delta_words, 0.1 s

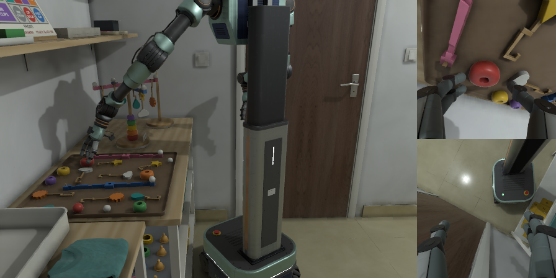R 260 524 1948, 19 95 -23, -86 5 -51, 126, tips 0 -75 146, 12 74 147, -12 74 147. L -543 528 1316, -43 87 -25, 51 0 -86, 72, tips 0 45 146, 12 -44 147, -12 -44 146. Base. Camera 1390, -1 33 94, 100 2 0

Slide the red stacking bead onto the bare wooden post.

R right 0i500500500m500500500 L down 12 tipaway 0 open 1t500500500i500500500m500500500 B500500500
